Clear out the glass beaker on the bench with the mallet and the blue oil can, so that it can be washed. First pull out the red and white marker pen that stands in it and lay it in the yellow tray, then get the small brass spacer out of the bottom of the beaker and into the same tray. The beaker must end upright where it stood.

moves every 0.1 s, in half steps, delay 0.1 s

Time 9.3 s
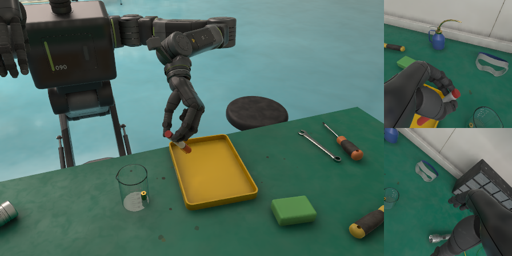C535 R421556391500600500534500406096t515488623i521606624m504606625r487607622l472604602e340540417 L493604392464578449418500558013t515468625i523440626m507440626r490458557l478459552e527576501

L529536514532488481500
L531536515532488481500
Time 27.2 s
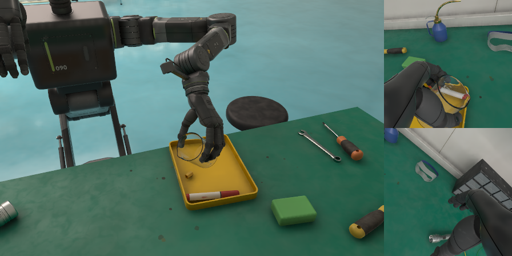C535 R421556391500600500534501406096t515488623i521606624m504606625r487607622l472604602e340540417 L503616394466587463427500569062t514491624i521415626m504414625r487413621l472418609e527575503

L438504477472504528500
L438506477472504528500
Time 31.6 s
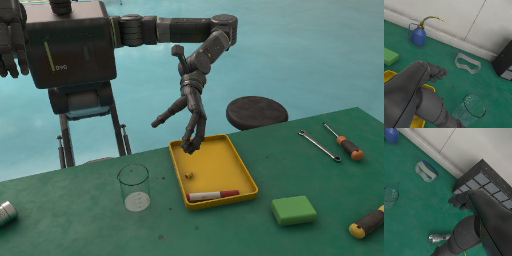C535 R421556391500600500534501406096t515488623i521606624m504606625r487607622l472604602e340540417 L490607398437553443433500574096t515512623i521394624m504394625r487394621l472396602e530580518

hold
L496496502
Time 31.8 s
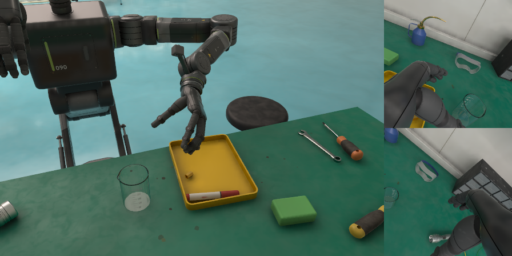C535 R421556391500600500534501406096t515488623i521606624m504606625r487607622l472604602e340540417 L490607398437553443433500574096t515512623i521394624m504394625r487394621l472396602e530580518

hold
hold
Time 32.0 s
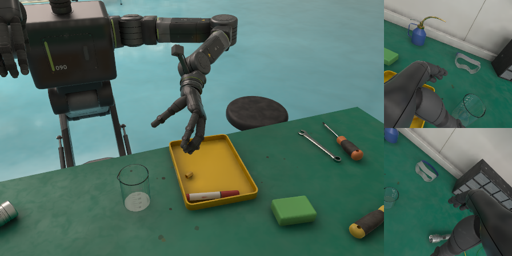C535 R421556391500600500534501406096t515488623i521606624m504606625r487607622l472604602e340540417 L490607399437553443433500574096t515512623i521394624m504394625r487394621l472396602e530580518

hold
hold
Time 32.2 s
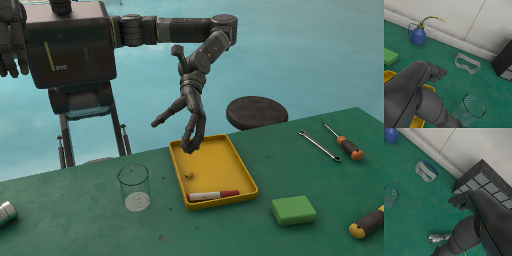C535 R421556391500600500534501406096t515488623i521606624m504606625r487607622l472604602e340540417 L490607399437553443433500574096t515512623i521394624m504394625r487394621l472396602e530580518

done
